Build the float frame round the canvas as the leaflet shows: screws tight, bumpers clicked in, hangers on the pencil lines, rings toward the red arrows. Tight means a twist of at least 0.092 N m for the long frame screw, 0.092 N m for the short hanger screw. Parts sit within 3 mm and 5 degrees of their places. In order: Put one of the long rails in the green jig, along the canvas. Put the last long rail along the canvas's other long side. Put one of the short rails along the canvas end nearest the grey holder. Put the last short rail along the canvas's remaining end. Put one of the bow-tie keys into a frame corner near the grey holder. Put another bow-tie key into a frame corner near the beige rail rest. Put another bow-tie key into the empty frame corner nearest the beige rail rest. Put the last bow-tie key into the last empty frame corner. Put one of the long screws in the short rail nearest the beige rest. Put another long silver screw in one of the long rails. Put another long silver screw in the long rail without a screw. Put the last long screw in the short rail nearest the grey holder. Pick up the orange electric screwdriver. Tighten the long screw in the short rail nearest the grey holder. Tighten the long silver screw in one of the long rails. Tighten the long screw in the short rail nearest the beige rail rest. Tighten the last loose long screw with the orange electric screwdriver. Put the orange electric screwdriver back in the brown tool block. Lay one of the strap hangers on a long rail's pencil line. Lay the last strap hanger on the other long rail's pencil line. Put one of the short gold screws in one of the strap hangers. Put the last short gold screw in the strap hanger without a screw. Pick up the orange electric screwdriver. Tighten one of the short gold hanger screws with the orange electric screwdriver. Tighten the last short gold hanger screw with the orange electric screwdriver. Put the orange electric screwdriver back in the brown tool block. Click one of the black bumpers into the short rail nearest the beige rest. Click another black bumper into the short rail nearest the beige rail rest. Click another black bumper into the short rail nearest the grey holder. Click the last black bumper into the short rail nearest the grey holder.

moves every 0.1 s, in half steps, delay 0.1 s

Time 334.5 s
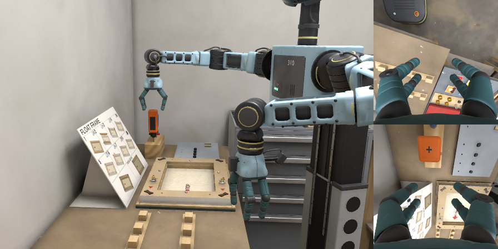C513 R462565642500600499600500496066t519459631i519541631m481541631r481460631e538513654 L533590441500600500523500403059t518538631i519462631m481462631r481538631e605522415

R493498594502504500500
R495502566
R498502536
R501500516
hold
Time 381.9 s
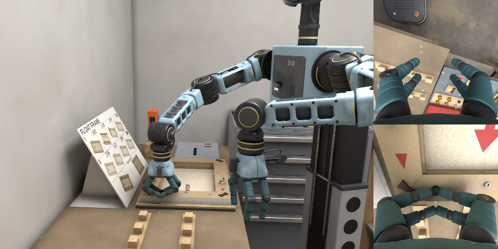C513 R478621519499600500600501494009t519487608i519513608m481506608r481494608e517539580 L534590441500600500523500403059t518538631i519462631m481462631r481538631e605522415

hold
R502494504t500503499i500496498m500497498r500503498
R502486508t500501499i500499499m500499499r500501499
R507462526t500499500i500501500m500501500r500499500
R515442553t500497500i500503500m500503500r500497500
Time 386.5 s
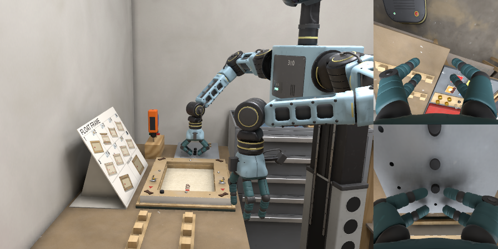C513 R510625640500600498600500493023t519480609i519520609m481520609r481480609e561519665 L533590441500600500523500403059t518538631i519462631m481462631r481538631e605522415

R502504500
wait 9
R502500500
hold
hold
hold
hold
hold
Rt500505500i500495500m500495500r500505500
hold
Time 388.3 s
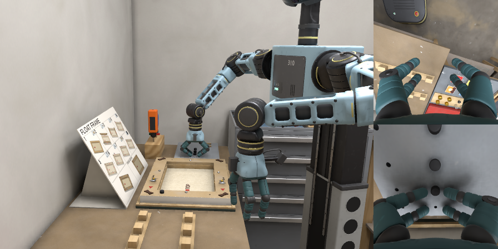C513 R510626640500600498600500493023t519480609i519520609m481520609r481480609e561519665 L533590441500600500523500403059t518538631i519462631m481462631r481538631e605522415

Rt500505500i500495500m500495500r500505500
Rt500505500i500495500m500495500r500505500
R502500500t500505500i500495500m500495500r500505500
Rt500499500i500501500m500495500r500505500
Ri500501500m500495500r500505500
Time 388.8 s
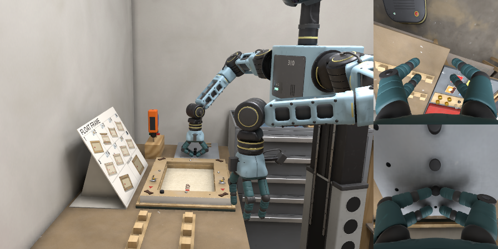C513 R510626640500600498600500493011t519487609i519514609m481513609r481487609e561519665 L533590441500600500523500403059t518538631i519462631m481462631r481538631e605522415

Rm500495500r500505500
Rm500495500r500505500
Rt500501500i500499500m500500499r500500499
Rt500502499i500496498m500498498r500501498
Rt500503498m500498497r500502497
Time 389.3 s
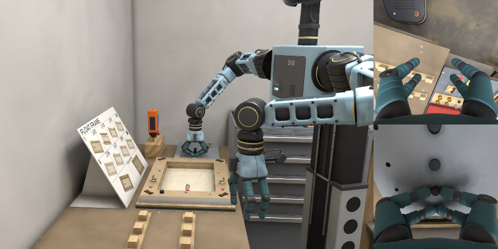C513 R510626640500600498600500493013t519485609i519514609m481507609r481493609e561519665 L533590441500600500523500403059t518538631i519462631m481462631r481538631e605522415

Ri500496498m500497498r500503498
hold
Rt500502499
hold
R500500500
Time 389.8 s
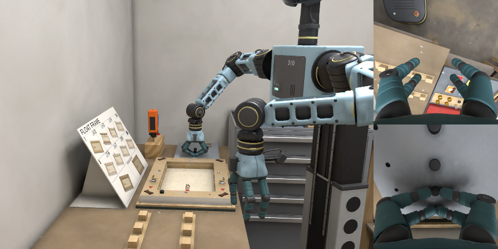C513 R510626640500600498600500493010t519486608i519513608m481506608r481494608e561519665 L533590441500600500523500403059t518538631i519462631m481462631r481538631e605522415

hold
hold
hold
R502478498
R504456492
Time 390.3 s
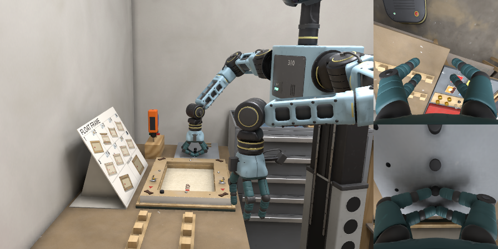C513 R510626640500600498600500493010t519486608i519513608m481506608r481494608e561519665 L533590441500600500523500403059t518538631i519462631m481462631r481538631e605522415

R504434468
R507430436
R509446397
R510472371
R511492355
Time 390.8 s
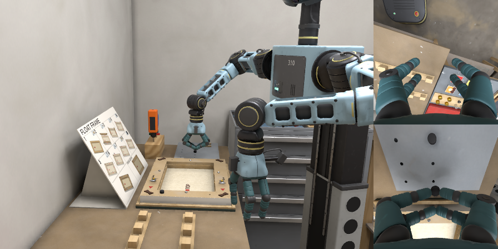C513 R511614625500600498600500493010t519486608i519513609m481506608r481494608e562517665 L534590441500600500523500403059t518538631i519462631m481462631r481538631e604522415

R511500349502500500500
R513500349
R513500349e397540443
R513500351
R513500351
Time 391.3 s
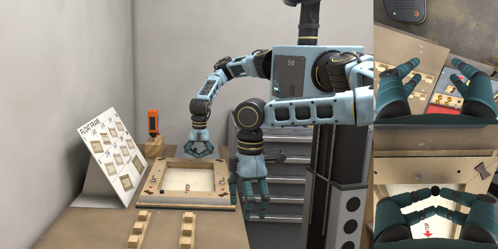C513 R513614595500600499600500493010t519486608i519513609m481506608r481494608e546524659 L533590441500600500523500403059t518538631i519462631m481462631r481538631e604522415

R513500351
R513500351
R513500351e418540382
R513500351
R513500351500500500500
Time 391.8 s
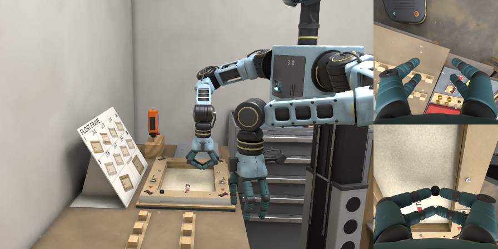C513 R515614560500600500600500493010t519486608i519513609m481506608r481494608e522535632 L533590441500600500523500403059t518538631i519462631m481462631r481538631e605522415

R513500351
R511500351
R511500351
R511502355
R511504365498498502500
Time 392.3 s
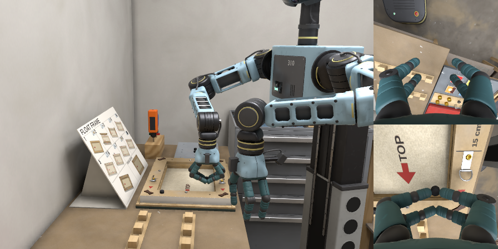C513 R517615527501600501600499493010t519486608i519513609m481506608r481494608e516542601 L534590441500600500523500403059t518538631i519462631m481462631r481538631e605522415

R509510401
R505514442
R501512480
hold
hold
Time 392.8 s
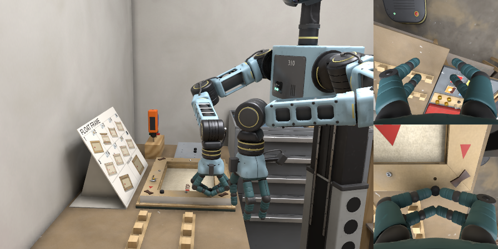C513 R518617513500600500600500494010t519486608i519513609m481506608r481494608e518544588 L534590441500600500523500403059t518538631i519462631m481462631r481538631e605522415

hold
hold
hold
R502500502
R502500504
hold
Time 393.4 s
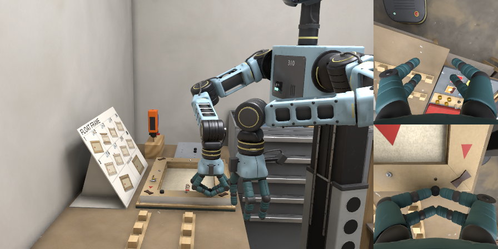C513 R518617513500600500600500494010t519486608i519513609m481506608r481494608e518544588 L534590441500600500523500403059t518538631i519462631m481462631r481538631e605522415

hold
R502500504
Rt500502500i500496498
hold
hold
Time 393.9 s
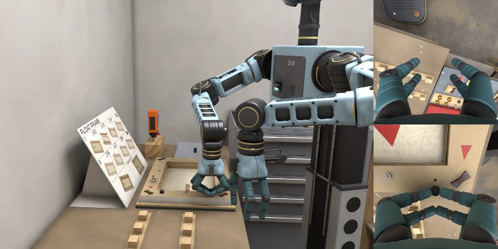C513 R518617514500600500600500494010t519486609i519513609m481506608r481494608e518545588 L534590441500600500523500403059t518538631i519462631m481462631r481538631e605522415

R501502512
R503504520
R503508522
R503512516
R502512510
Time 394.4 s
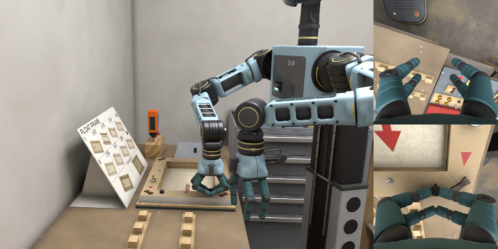C513 R518618516500600500600500494010t519486609i519513609m481506608r481494608e517545590 L534590441500600500523500403059t518538631i519462631m481462631r481538631e605522415

R502508504
hold
R500500502
hold
hold
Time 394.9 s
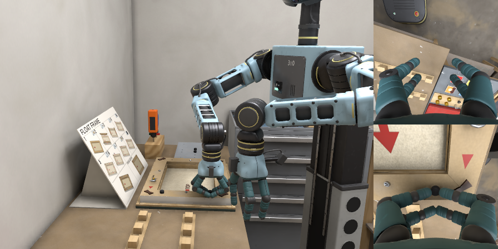C513 R518620517500600500600500494010t519486609i519513609m481506608r481494608e518546591 L534590441500600500523500403059t518538631i519462631m481462631r481538631e605522415

hold
hold
hold
hold
R502500502t500504497i500495496m500496497r500504497
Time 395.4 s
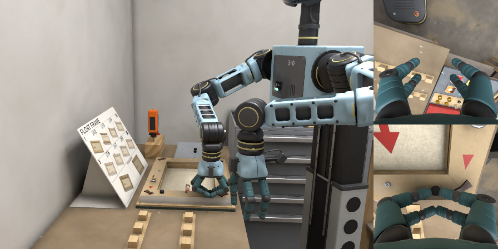C513 R518620517500600500600500494010t519486609i519513609m481506608r481494608e518545591 L534590441500600500523500403059t518538631i519462631m481462631r481538631e605522415

R502504502i500494496
R502506502m500495497r500505497
R500506504t500504498
R500504504
hold
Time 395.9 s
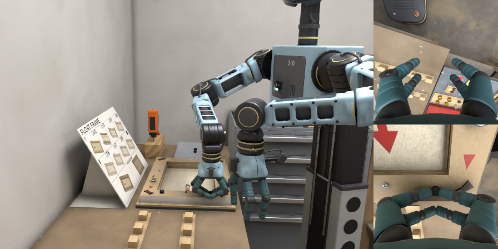C513 R518621517500600500600500494009t519487608i519513608m481506608r481494607e518546591 L534590441500600500523500403059t518538631i519462631m481462631r481538631e605522415

R502502502
hold
hold
hold
R502502502
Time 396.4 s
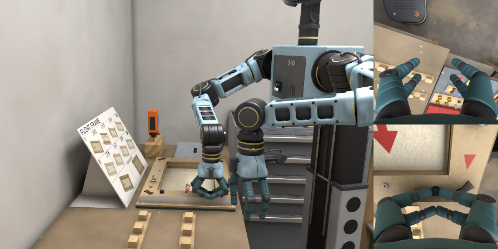C513 R518621517500600500600500494009t519487608i519513608m481506608r481494607e518546591 L534590441500600500523500403059t518538631i519462631m481462631r481538631e605522415

hold
R502504502
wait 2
R502498504t500503499i500496498m500497498r500503498
R500490506t500501499i500498499m500499499r500501499
R499466524t500499500i500501500m500501500r500499500e487478523
R498444548t500497500i500503500m500503500r500497500
R496448590t500493500i500507500m500508500r500492500
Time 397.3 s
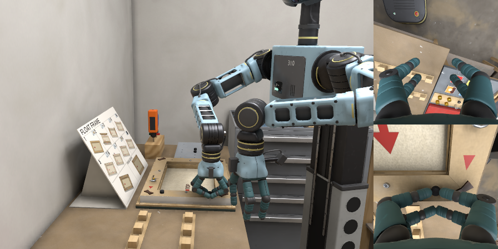C513 R518620517500600500600500494010t519487608i519513608m481507608r481493608e517545592 L533590440500600500523500403059t518538631i519462631m481462631r481538631e605522415

R494470624t500494501m500512501r500488501
R493492649i500504501
R494500656r500493501
R494502656m500503500
R494502656i500501500
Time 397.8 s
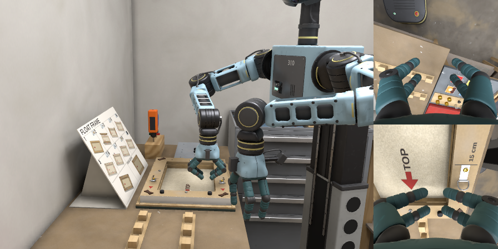C513 R516613545499600499600501494023t519480609i519519609m481519609r481481609e519538623 L533590441500600500523500403059t518538631i519462631m481462631r481538631e605522415

R494502656
R494500656500502498500
R494500656e586450618
R494500658
R494502656500500500500
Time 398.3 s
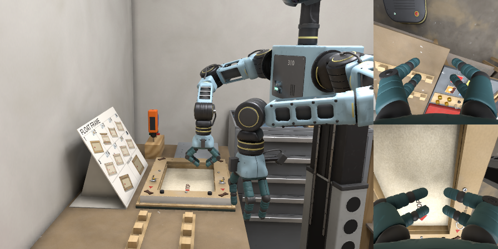C513 R515613576500600499600500493024t519480609i519520609m481520609r481480609e532531646 L534590441500600500523500403059t518538631i519462631m481462631r481538631e605522415

R494502654
R494502654
R494500654
R494500654
R494500654
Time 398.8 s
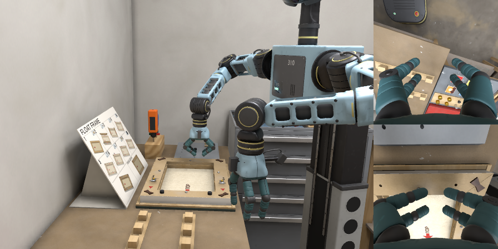C513 R513614612500600498600500493024t519480609i519520609m481520609r481480609e558519664 L534590441500600500523500403059t518538631i519462631m481462631r481538631e605522415

R494502654500500500500
R493504651e555480513
R494518632e532492508
R495534606e508502502
R497540566e490506498
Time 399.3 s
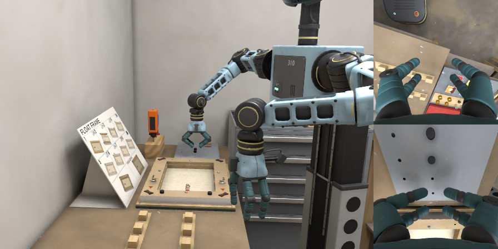C513 R512616644500600497600500493024t519480609i519520609m481520609r481480609e569515667 L534590441500600500523500403059t518538631i519462631m481462631r481538631e605522415

R500536532e486508495
R500520508
R502508500
hold
hold
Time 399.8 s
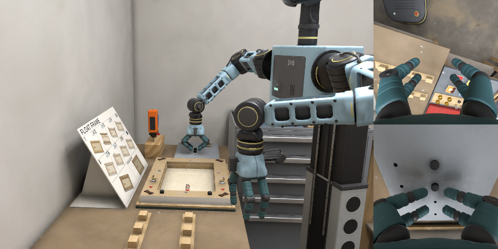C513 R511621650500600498600500493024t519480609i519520609m481520609r481480609e567516666 L533590441500600500523500403059t518538631i519462631m481462631r481538631e605522415

hold
hold
R502500496
hold
hold
hold
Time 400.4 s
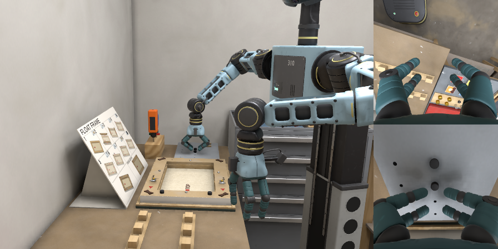C513 R511622650500600498600500493024t519480609i519520609m481520609r481480609e567516666 L533590441500600500523500403059t518538631i519462631m481462631r481538631e605522415

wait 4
R500506500
R498514500
R498520500
R500518500
R502514500
R504508500
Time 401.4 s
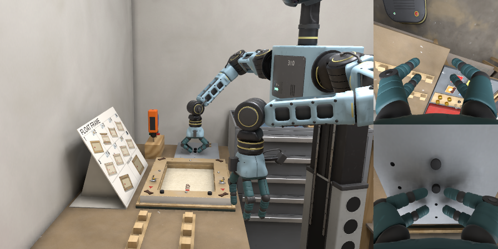C513 R511624650500600498600500493024t519480609i519520609m481520609r481480609e565517666 L533590441500600500523500403059t518538631i519462631m481462631r481538631e605522415

R504504500
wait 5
R502500500
hold
hold
hold
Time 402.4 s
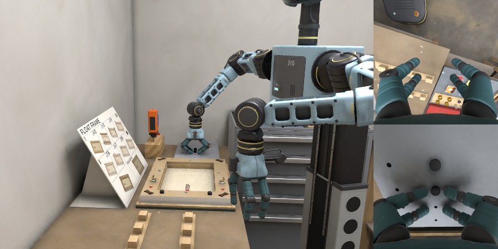C513 R511626650500600498600500493024t519480609i519520609m481520609r481480609e564518666 L533590441500600500523500403059t518538631i519462631m481462631r481538631e605522415

hold
hold
R500500500
hold
hold
R502500500t500499500
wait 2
Rt500504500i500495500m500495500r500505500
hold
Rt500505500m500495500r500505500
R502500500t500505500i500495500m500495500r500505500
Rt500505500i500495500m500495500r500505500
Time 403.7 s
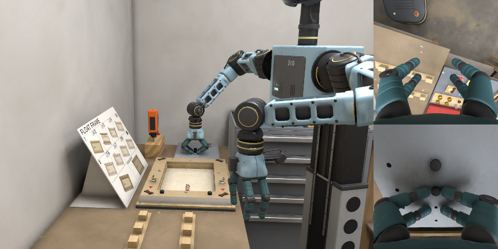C513 R511626650500600498600500493015t519485609i519516609m481515609r481485609e564518666 L533590441500600500523500403059t518538631i519462631m481462631r481538631e605522415

Rt500505500m500495500r500505500
Rt500499500i500501500m500495500r500505500
Rm500495500r500505500
Rm500495500r500505500
Rt500501500i500499500m500500499r500500499
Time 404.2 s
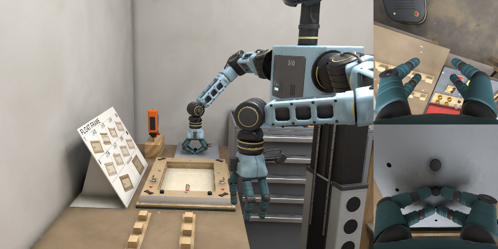C513 R511626650500600498600500493012t519486609i519515609m481508609r481492609e564518666 L533590441500600500523500403059t518538631i519462631m481462631r481538631e605522415

Rt500503499i500496499m500499498r500501498
Ri500495498m500498497r500502497
Rm500497498r500503498
Rt500503499
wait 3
R502502500
hold
hold
R502476498
R498456492
R480442461
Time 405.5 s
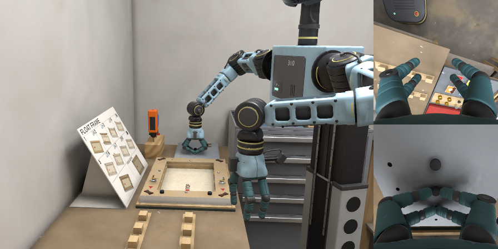C513 R511623649500600498600500493010t519487609i519514609m481506608r481493608e565517666 L533590441500600500523500403059t518538631i519462631m481462631r481538631e605522415

R460446426
R441462393502498500500
R428478373
R423492366
R423496364
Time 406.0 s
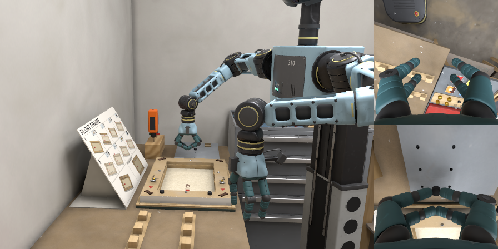C513 R498616628500600499600500494010t519487609i519514609m481506608r481493608e554521662 L533590441500600500523500403059t518538631i519462631m481462631r481538631e604522415

R425496365502500502500
R432498373e401530433
R449504404
R471510439
R489510475
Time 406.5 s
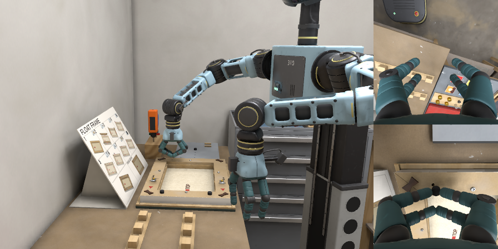C513 R484616604500600500600500494010t519487609i519514609m481506608r481493608e535527650 L533590441500600500523500403059t518538631i519462631m481462631r481538631e605522415

hold
hold
hold
hold
hold
R502498500
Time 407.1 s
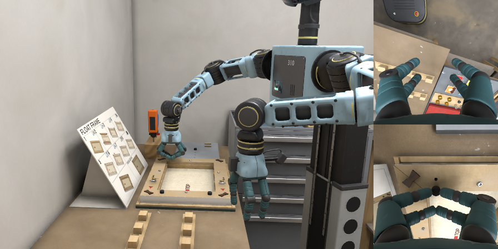C513 R484617603500600500600500494010t519487609i519514609m481506608r481493608e534528650 L533590441500600500523500403059t518538631i519462631m481462631r481538631e605522415

hold
R502498502
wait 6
R502502510
R505506518
R505512520
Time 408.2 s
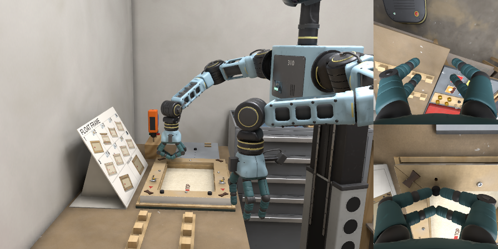C513 R484617604500600500600500494010t519487609i519514609m481506608r481493608e535527650 L533590441500600500523500403059t518538631i519462631m481462631r481538631e605522415

R503514514
R502512508
R502508504
hold
hold
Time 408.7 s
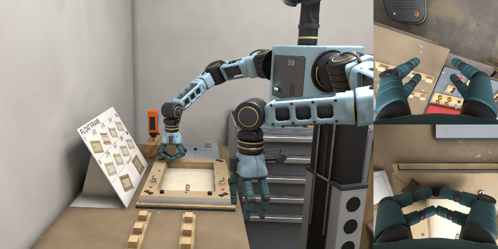C513 R484619606500600500600500494010t519487609i519513609m481506608r481493608e536528650 L534590441500600500523500403059t518538631i519462631m481462631r481538631e605522415

hold
R500498500
R500496500
R500494500
hold
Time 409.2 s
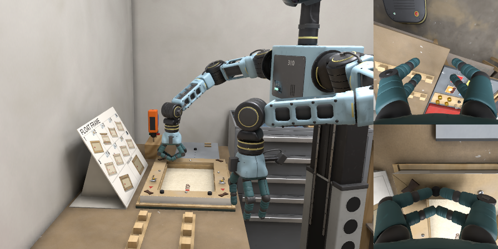C513 R484619606500600500600500494010t519487609i519514609m481506608r481493608e535528650 L533590441500600500523500403059t518538631i519462631m481462631r481538631e605522415

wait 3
R502498502
R502500502
R502504502
hold
R502504500
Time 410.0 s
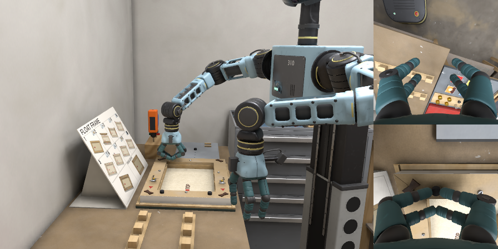C513 R484619607500600500600500494010t519487609i519514609m481506608r481493608e536528651 L533590441500600500523500403059t518538631i519462631m481462631r481538631e605522415

R502502500
hold
hold
hold
R502502500t500504497i500494497m500496498r500504498
R502504500m500496497r500504497
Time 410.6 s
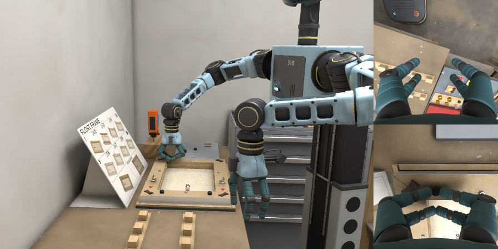C513 R484620607500600500600500494010t519487609i519514609m481506608r481493608e535528650 L533590441500600500523500403059t518538631i519462631m481462631r481538631e605522415

R502506500m500495497r500505497
R502506502i500493496
hold
R502504500
Rt500504498
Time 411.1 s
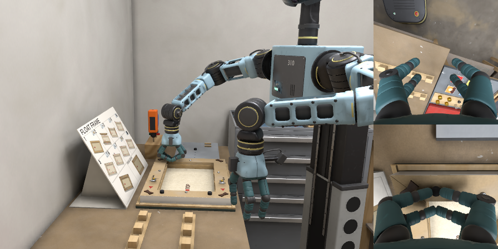C513 R484621607500600500600500494009t519488608i519513609m481506608r481494608e535528650 L534590441500600500523500403059t518538631i519462631m481462631r481538631e605522415

hold
hold
R502496500t500502499i500497499m500498499r500502499
R504488506t500500499i500500501m500500499r500500499
R515474529t500498500i500502500m500502500r500498500
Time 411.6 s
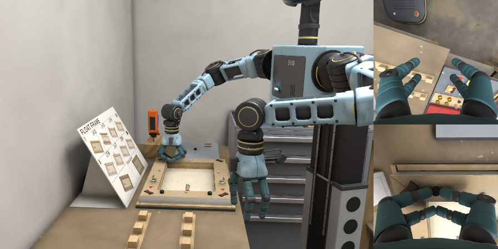C513 R484621607500600500600500494010t519487609i519513609m481506608r481494608e535528650 L533590441500600500523500403059t518538631i519462631m481462631r481538631e605522415

R531462561t500496500i500504500m500504500r500496500
R551468596498500500500t500492500i500508499m500512500r500488500
R564484619t500495501i500505500m500511501r500489501
R571498635498500498500t500497500m500509501r500491501
R571502639
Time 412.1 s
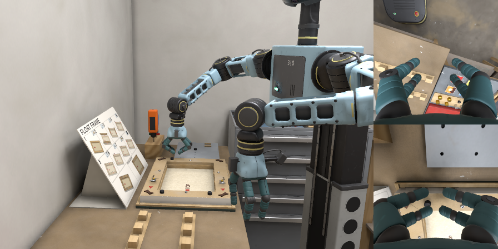C513 R491615620499600499600501494022t519481609i519519609m481515608r481485608e547523659 L534590441500600500523500403059t518538631i519462631m481462631r481538631e605522415

R571502639
R571504635
R566510629498502498500
R560518615e553482513
R542524580
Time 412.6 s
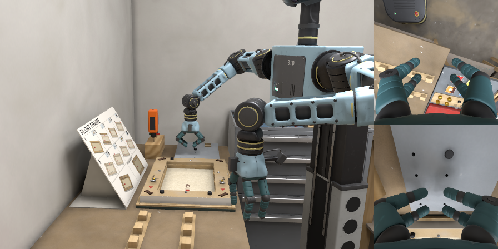C513 R506617650500600498600500494023t519480609i519520609m481519609r481480609e565516666 L534590441500600500523500403059t518538631i519462631m481462631r481538631e605522415

R524526541
R509518514
hold
hold
hold
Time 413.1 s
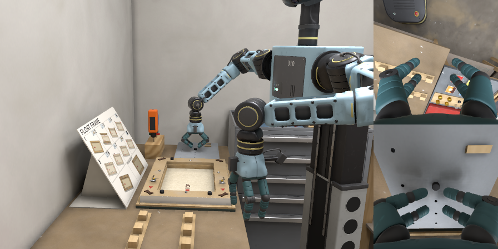C513 R511621660501600497600499493023t519480609i519520609m481519609r481480609e568515667 L533590441500600500523500403059t518538631i519462631m481462631r481538631e604522415

hold
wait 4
R502500498
hold
hold
hold
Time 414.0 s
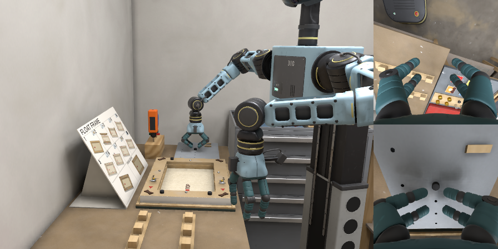C513 R511621660501600498600499493023t519480609i519520609m481519609r481480609e568515667 L533590441500600500523500403059t518538631i519462631m481462631r481538631e605522415

R502508498500500502500
R502516496
R502522498
R502520498
R502516500
R502510500
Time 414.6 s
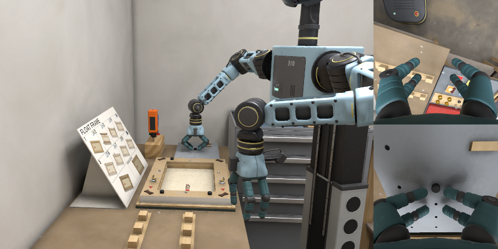C513 R511625660500600498600500493023t519480609i519520609m481519609r481480609e566517666 L533590441500600500523500403059t518538631i519462631m481462631r481538631e605522415

hold
hold
hold
Rt500505500i500495500m500495500r500505500
hold
Ri500495500m500495500r500505500
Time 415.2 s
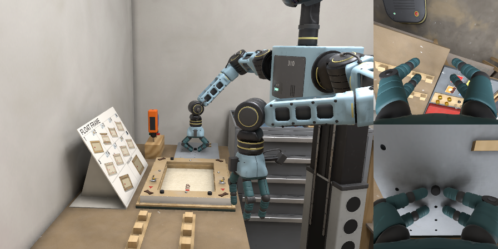C513 R511626660500600498600500493021t519481609i519519609m481519609r481481609e566517666 L533590441500600500523500403059t518538631i519462631m481462631r481538631e605522415

Rt500505500i500495500m500495500r500505500
Ri500495500m500495500r500505500
Rt500499500i500500501m500495500r500505500
Ri500501500m500495500r500505500
Rt500499500m500495500r500505500
